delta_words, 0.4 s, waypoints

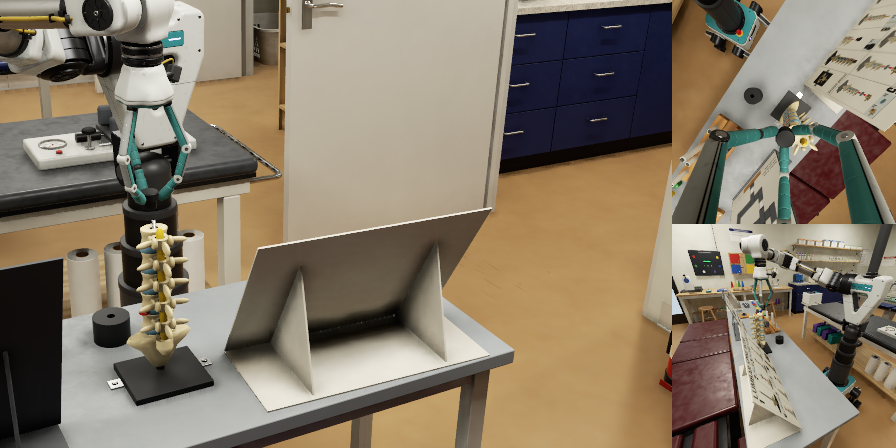R -269 536 1322, 0 100 0, 60 0 -80, 24, tips 0 -16 199, 16 10 199, -17 10 199. Base. Camera 849, 1 40 92, 100 -4 0

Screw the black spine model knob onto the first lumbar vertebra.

R right 8 down 6 near 21 ccw 18 close 15t500514495i482490493m517490493 B500500500
